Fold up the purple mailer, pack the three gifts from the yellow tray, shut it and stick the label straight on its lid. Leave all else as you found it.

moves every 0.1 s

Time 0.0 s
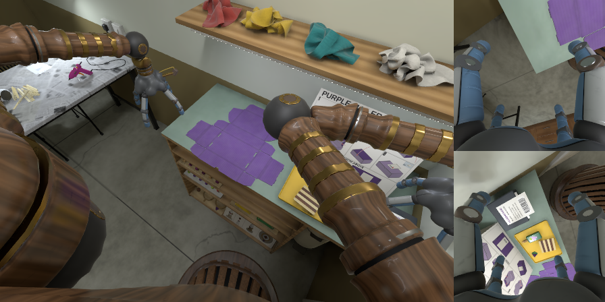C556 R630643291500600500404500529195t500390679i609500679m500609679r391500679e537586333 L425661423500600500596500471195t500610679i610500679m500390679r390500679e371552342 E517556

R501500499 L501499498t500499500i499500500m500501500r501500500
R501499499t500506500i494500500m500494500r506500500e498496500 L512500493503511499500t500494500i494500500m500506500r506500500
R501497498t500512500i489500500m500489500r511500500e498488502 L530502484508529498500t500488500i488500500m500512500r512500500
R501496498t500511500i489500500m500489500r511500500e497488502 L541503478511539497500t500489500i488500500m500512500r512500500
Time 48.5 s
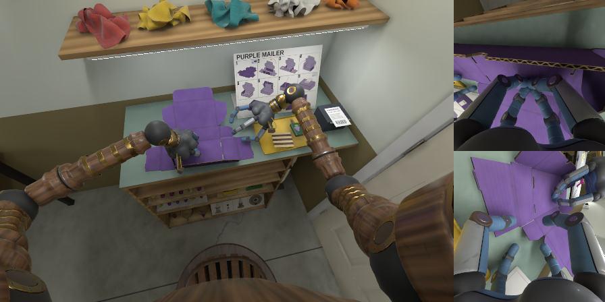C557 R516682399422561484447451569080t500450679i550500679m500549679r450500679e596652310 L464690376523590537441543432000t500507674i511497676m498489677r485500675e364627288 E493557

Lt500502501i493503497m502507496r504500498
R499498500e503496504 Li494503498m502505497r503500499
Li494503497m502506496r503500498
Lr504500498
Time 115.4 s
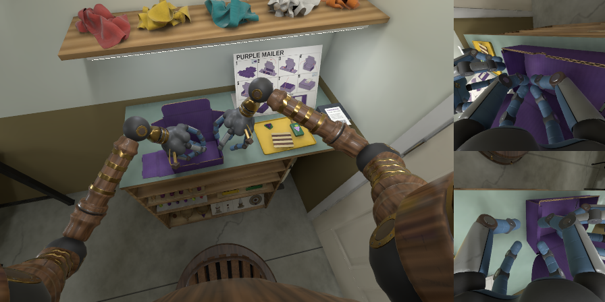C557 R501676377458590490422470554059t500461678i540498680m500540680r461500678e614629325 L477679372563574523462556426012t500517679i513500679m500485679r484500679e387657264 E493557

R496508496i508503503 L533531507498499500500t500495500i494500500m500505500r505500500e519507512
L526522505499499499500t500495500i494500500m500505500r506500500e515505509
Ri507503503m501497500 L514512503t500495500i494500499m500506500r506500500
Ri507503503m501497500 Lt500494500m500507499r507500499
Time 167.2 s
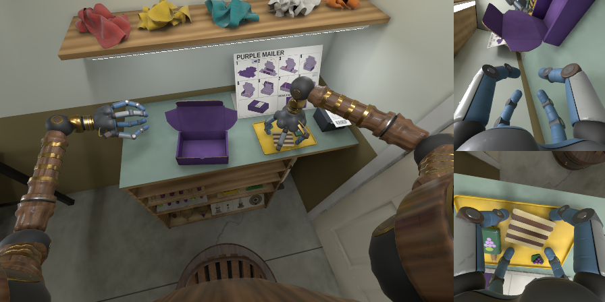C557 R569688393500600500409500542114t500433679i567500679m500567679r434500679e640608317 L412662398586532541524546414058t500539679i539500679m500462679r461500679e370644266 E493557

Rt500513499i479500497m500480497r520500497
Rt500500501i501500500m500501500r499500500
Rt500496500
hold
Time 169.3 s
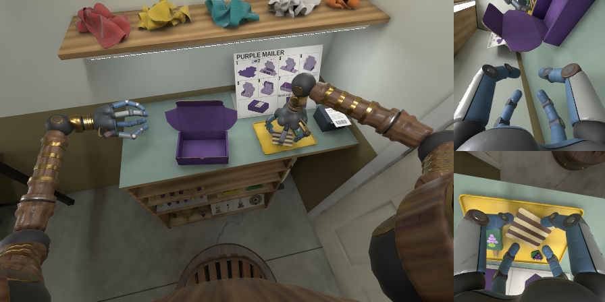C557 R568684393500600500409500542095t500443679i544500679m500558679r454500679e641605318 L412662398586532541524546414058t500539679i539500679m500462679r461500679e370644266 E493557

R500493499i495500500r504500500
R501495499i495500500r504500500
Ri495500500r504500500
Ri495500500r504500500
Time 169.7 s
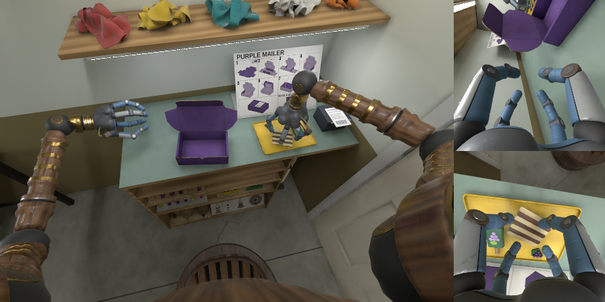C557 R569682393500600500409500542095t500443679i539500679m500558679r459500679e641604318 L412662398586532541524546414058t500539679i539500679m500462679r461500679e370644266 E493557

Ri495500500r504500500
Ri495500500r504500500
Ri495500500r504500500
Ri495500500r504500500
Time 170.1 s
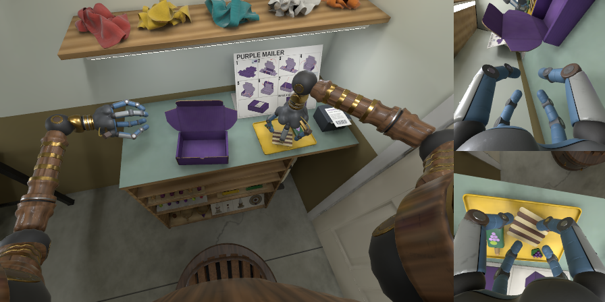C557 R569682393500600500409500542095t500443679i533500679m500558679r464500679e641604318 L412662398586532541524546414058t500539679i539500679m500462679r461500679e370644266 E493557

Ri495500500r504500500
Ri495500500r504500500
Ri495500500r504500500
Ri495500500r504500500
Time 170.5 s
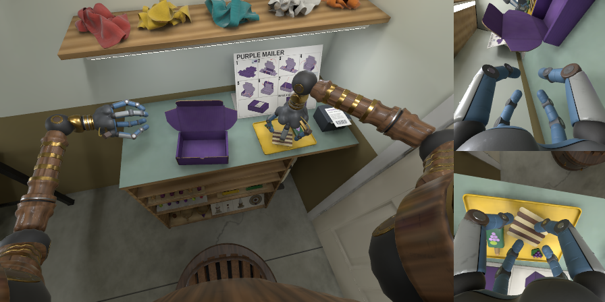C557 R569682393500600500409500542095t500443679i527500679m500558679r468500679e641604318 L412662398586532541524546414058t500539679i539500679m500462679r461500679e370644266 E493557

Ri495500500r505500500
Ri494500500r505500500
Ri494500500r505500500
Ri494500500r505500500
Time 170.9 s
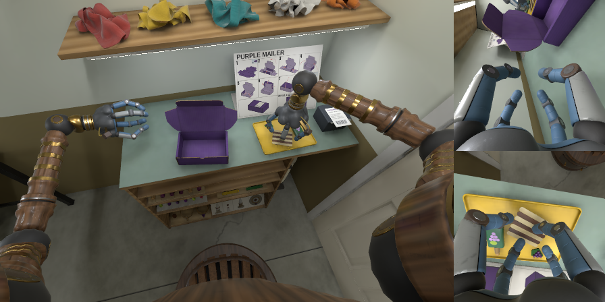C557 R569682393500600500409500542095t500443679i521500679m500558679r474500679e641604318 L412662398586532541524546414058t500539679i539500679m500462679r461500679e370644266 E493557

Ri494500500r505500500
Ri494500499r505500500
Ri494500499r505500500
Ri494500500r505500500
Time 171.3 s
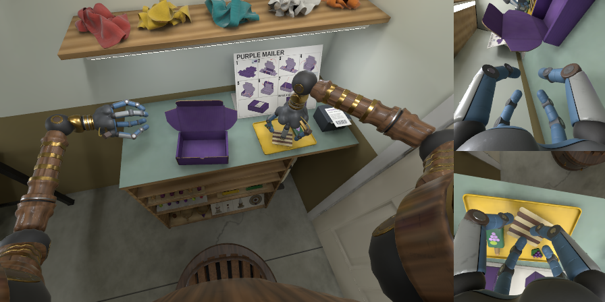C557 R569682393500600500409500542095t500443679i514500679m500558679r479500679e641604318 L412662398586532541524546414058t500539679i539500679m500462679r461500679e370644266 E493557

Ri495500500r505500500
Ri495500500r506500500
Ri495500500r506500500
Ri496500500r506500500
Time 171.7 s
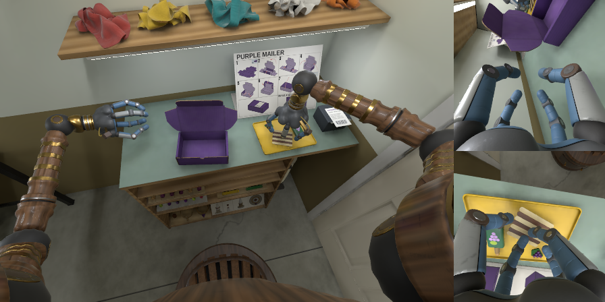C557 R569682393500600500409500542095t500443679i508500680m500558679r485500679e641604318 L412662398586532541524546414058t500539679i539500679m500462679r461500679e370644266 E493557

Rr506500499
Rr506500499
Rt500502500i497500498m500497500r503500498
Rt500505499i492500495m500492499r507500496
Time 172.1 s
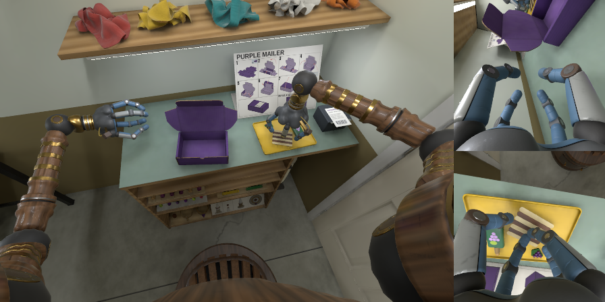C557 R569682393500600500409500542094t500444679i507500680m500557679r490500679e641604318 L412662398586532541524546414058t500539679i539500679m500462679r461500679e370644266 E493557

Rt500504500i499500499m500496500r504500499
Rt500504500m500495500
Rt500504501m500496501
Rt500504500m500496500
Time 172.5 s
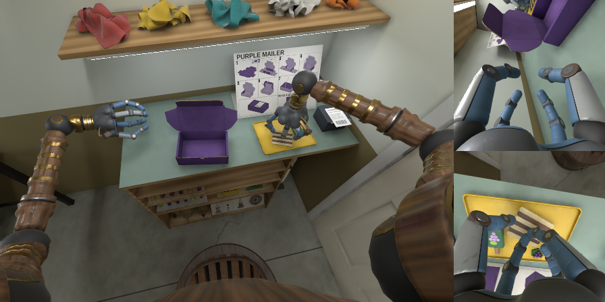C557 R569682393500600500409500542082t500449679i508500680m500551679r491500680e641604318 L412662398586532541524546414058t500539679i539500679m500462679r461500679e370644266 E493557

Rt500505500m500495500r503500499
Rt500505500m500495500
Rt500505500m500495500
Rt500505500m500495500
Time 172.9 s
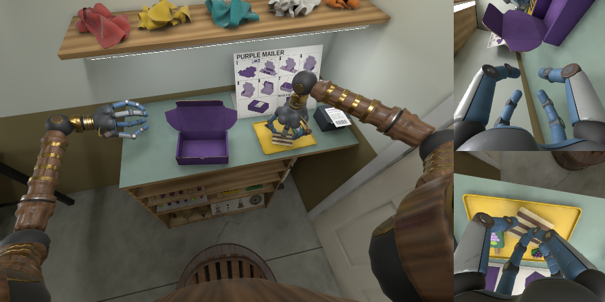C557 R569682393500600500409500542070t500455679i508500680m500545679r492500680e641604318 L412662398586532541524546414058t500539679i539500679m500462679r461500679e370644266 E493557

Rt500505500m500495500
Rt500505500m500495500
Rt500505500m500495500
Rt500505500m500495500
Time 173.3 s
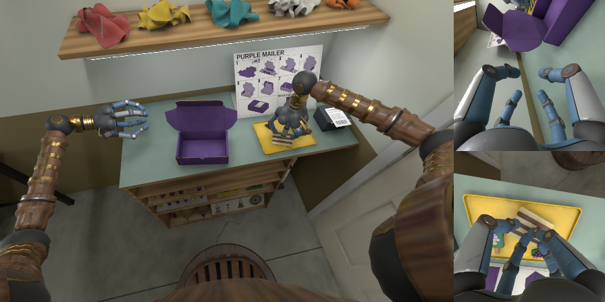C557 R569682393500600500409500542058t500462679i508500680m500539679r492500680e641604318 L412662398586532541524546414058t500539679i539500679m500462679r461500679e370644266 E493557

Rt500505500m500495500
Rt500505500m500495500
Rt500505500m500495500
Rt500505500m500495500
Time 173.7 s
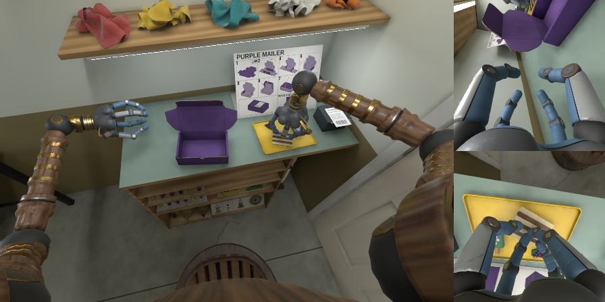C557 R569682393500600500409500542046t500468679i508500680m500534679r492500680e641604318 L412662398586532541524546414058t500539679i539500679m500462679r461500679e370644266 E493557

Rt500505500m500495500
Rt500505500m500494500
Rt500505500m500494500
Rt500505500m500494500
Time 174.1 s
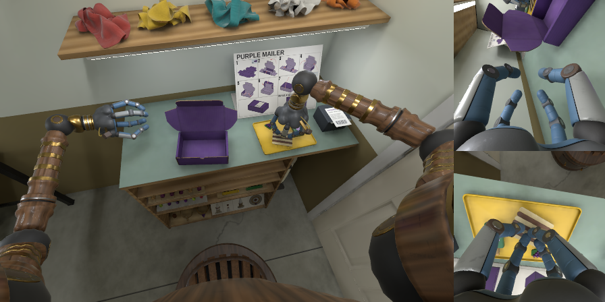C557 R569682393500600500409500542033t500474679i508500680m500527679r492500680e641604318 L412662398586532541524546414058t500539679i539500679m500462679r461500679e370644266 E493557

Rt500505500m500494500
Rt500505500m500494500
Rt500505500m500494500
Rt500505500m500494500
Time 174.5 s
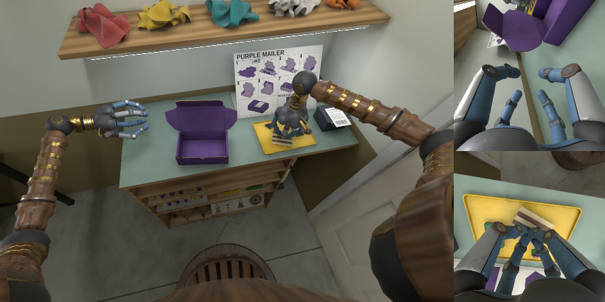C557 R569682393500600500409500542020t500481679i508500680m500521680r492500680e641604318 L412662398586532541524546414058t500539679i539500679m500462679r461500679e370644266 E493557

Rt500505500m500494499
Rt500505500m500493499
Rt500506500m500494500
Rt500501500i506500499m500499500r494500499
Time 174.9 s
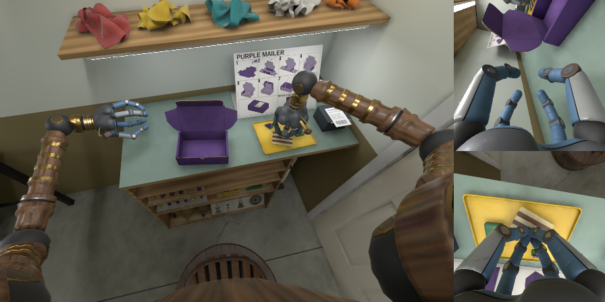C557 R569682393500600500409500542010t500485680i509500680m500515680r491500680e641604318 L412662398586532541524546414058t500539679i539500679m500462679r461500679e370644266 E493557

Rt500494499i512500499m500505499r488500499
Rt500486500i517499499m500511498r482500500
Rt500484499i519500500m500516499r481500500
Rt500483499i519500500m500518500r481500500
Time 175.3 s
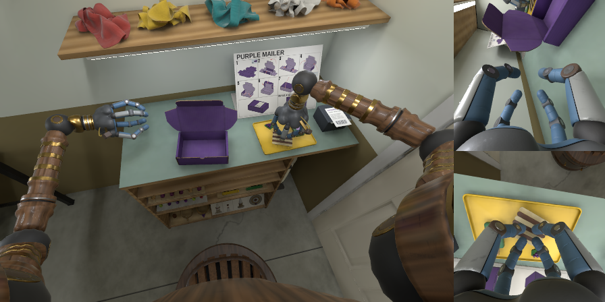C557 R569682393500600500409500542031t500473680i524500678m500524678r476500679e641604318 L412662398586532541524546414058t500539679i539500679m500462679r461500679e370644266 E493557

Rt500484499i519500500m500519500r481500500
Rt500483500i519500500m500519500r481500500
hold
hold
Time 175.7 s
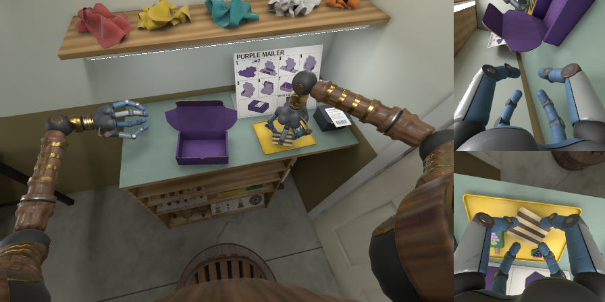C557 R569682393500600500409500542072t500453679i545500678m500546678r454500679e641604318 L412662398586532541524546414058t500539679i539500679m500462679r461500679e370644266 E493557

Rt500498500
Rt500498500i503500500m500503500r497500500
Rt500492500i508500500m500508500r492500500
Rt500487500i513500500m500513500r487500500
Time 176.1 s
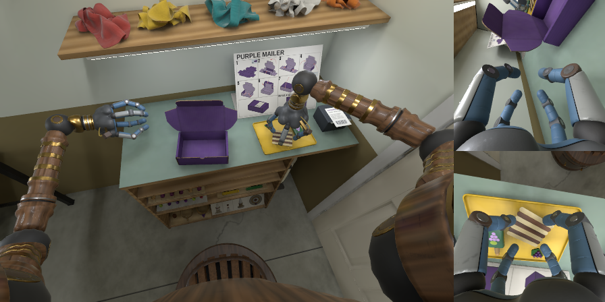C557 R569682393500600500409500542086t500447679i552500679m500553679r447500679e641604318 L412662398586532541524546414058t500539679i539500679m500462679r461500679e370644266 E493557

Rt500484500i516500500m500516500r484500500
hold
hold
hold
hold
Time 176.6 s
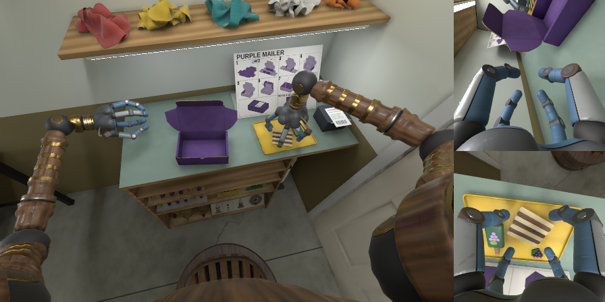C557 R569682393500600500409500542113t500433679i566500678m500566678r434500679e641604318 L412662398586532541524546414058t500539679i539500679m500462679r461500679e370644266 E493557

R500500499
R500506498500505500500
R500513498500509500500
R501514498500506500500
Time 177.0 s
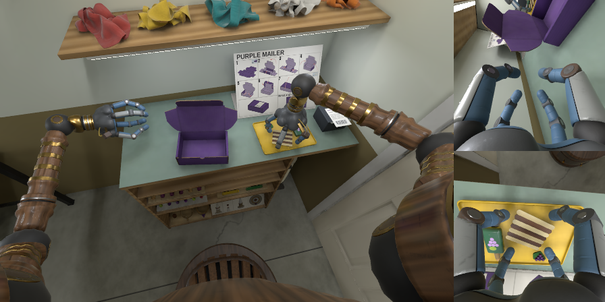C557 R568686392500600500413500549113t500433679i566500678m500566678r434500679e640607317 L412662398586532541524546414058t500539679i539500679m500462679r461500679e370644266 E493557

R501510499
R501505499
hold
hold
hold
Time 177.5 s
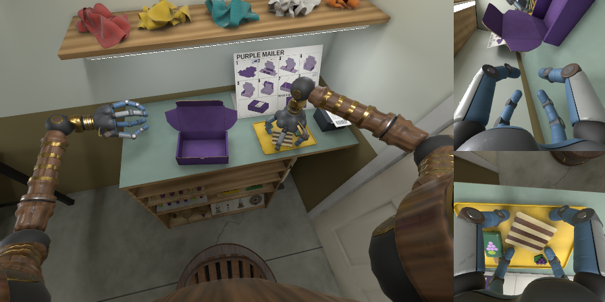C557 R569688392500600500413500549113t500433679i566500678m500566678r434500679e640608316 L412662398586532541524546414058t500539679i539500679m500462679r461500679e370644266 E493557

R500500499t500505500i495500500m500495500r505500500
R500501499
Rt500505500
R500501499t500505500i495500500m500495500r505500500
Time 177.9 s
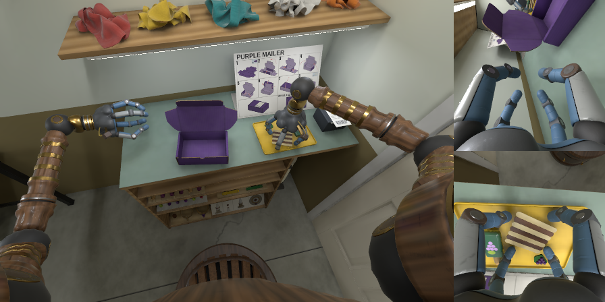C557 R569689393500600500413500549104t500438679i562500678m500562678r437500679e640608316 L412662398586532541524546414058t500539679i539500679m500462679r461500679e370644267 E493557

Rt500505500m500495500r505500500
Rt500505500i495500500
Rt500505500i496500500m500495500r505500500
Rt500505500i495500500r505500500
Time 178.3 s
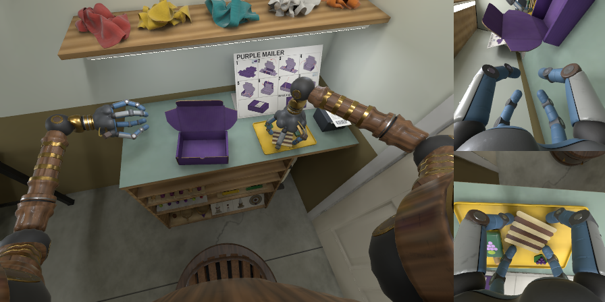C557 R569688393500600500413500549094t500444679i558500679m500558679r442500679e640608317 L412662398586532541524546414058t500539679i539500679m500462679r461500679e370644267 E493557

Rt500501500m500500501
Rt500499500i496500500m500501500r505500500
Ri496500500r505500500
Ri496500500
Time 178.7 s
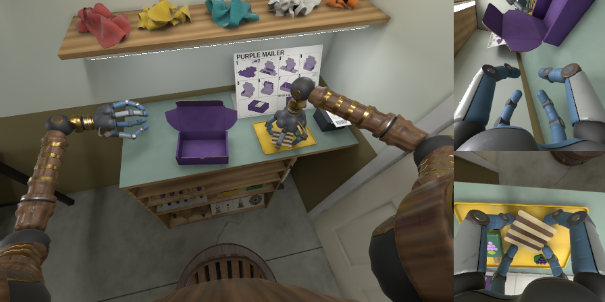C557 R569688393500600500413500549094t500444679i554500678m500558679r447500679e640609316 L412662398586532541524546414058t500539679i539500679m500462679r461500679e370644267 E493557

Ri496500500r504500500
Ri496500500r504500500
Rt500501500i501500500r500499500
Rt500504499i496500499m500495499r504500499
Rt500507498i491500498m500490498r509500498
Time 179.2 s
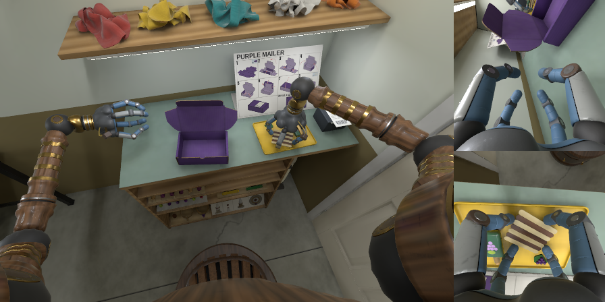C557 R569689393500600500413500549092t500446679i552500678m500557678r449500678e640608317 L412662398586532541524546414058t500539679i539500679m500462679r461500679e370644267 E493557

hold
Rm500493499
hold
Rm500493499
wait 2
R500500498
R500498498
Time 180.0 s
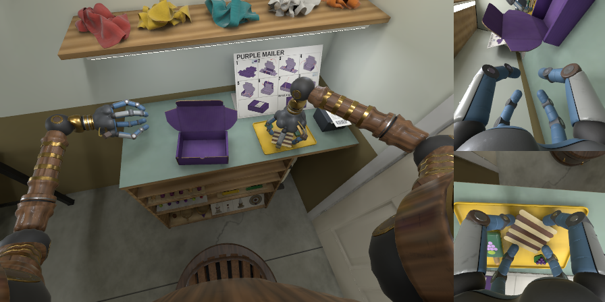C557 R569688392500600500413500549089t500447678i550500678m500555678r450500678e640608316 L412662398586532541524546414058t500539679i539500679m500462679r461500679e370644267 E493557

R500497499
R500497499t500503500i495500499m500496500r505499499
R501498499m500498500
R501498499t500504500i495500499m500495499r505500499
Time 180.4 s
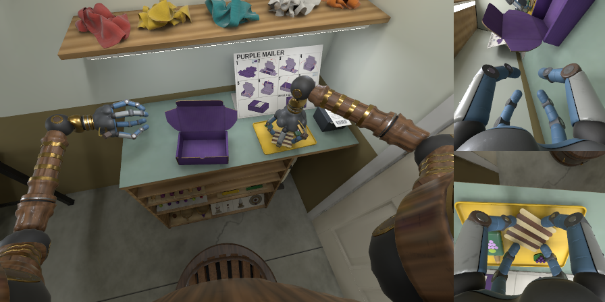C557 R569687392500600500413500549081t500451678i546500677m500551678r455500677e640608317 L412662398586532541524546414058t500539679i539500679m500462679r461500679e370644267 E493557

R501496499t500505499i494500499m500494499r506500499
R500494499i493500499m500494499r507500499
R500492499
R500492499t500502500
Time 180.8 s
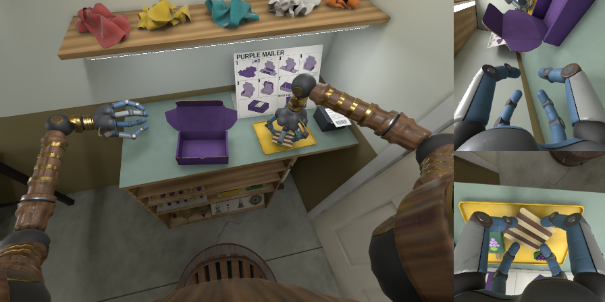C557 R569685392500600500413500549075t500454677i546500678m500549678r455499678e641607317 L412662398586532541524546414058t500539679i539500679m500462679r461500679e370644266 E493557

R500494499
hold
hold
hold
R487480493501500500500e498491508
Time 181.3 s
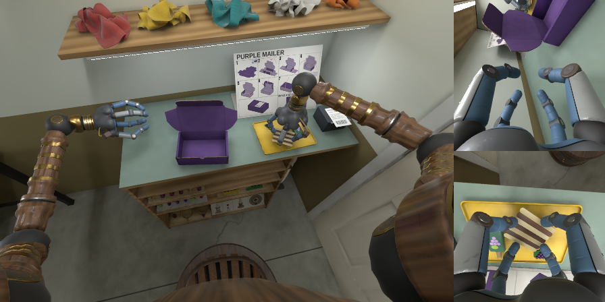C557 R569684392500600500413500549075t500454678i546500678m500549678r455499678e641607317 L412662398586532541524546414058t500539679i539500679m500462679r461500679e370644266 E493557

R472463487502501500500e497487512
R461464482502502500500e491492515
R453476478502502501500e485500517
R449485476503503501500e480505519
